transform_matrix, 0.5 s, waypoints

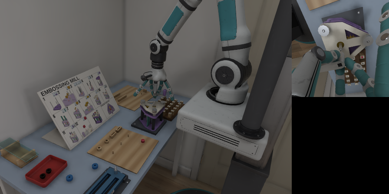R 407 -52 199, 0 0 -100, 45 -89 0, 12, tips 0 -14 146, 100 -33 140, 8 11 146, -8 11 147, -89 -29 145. Base. Camera -65 792 686, 47 -75 -46, -83 -55 5
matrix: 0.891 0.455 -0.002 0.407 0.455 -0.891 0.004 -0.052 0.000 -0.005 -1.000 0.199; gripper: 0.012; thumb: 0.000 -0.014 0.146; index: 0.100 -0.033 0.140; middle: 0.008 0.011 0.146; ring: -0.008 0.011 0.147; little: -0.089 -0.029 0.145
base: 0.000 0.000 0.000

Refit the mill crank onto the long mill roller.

matrix: 0.884 0.467 -0.001 0.407 0.467 -0.884 0.004 -0.052 0.002 -0.004 -1.000 0.186; gripper: 0.000; thumb: 0.000 0.000 0.137; middle: 0.000 0.000 0.139; ring: 0.000 -0.001 0.138
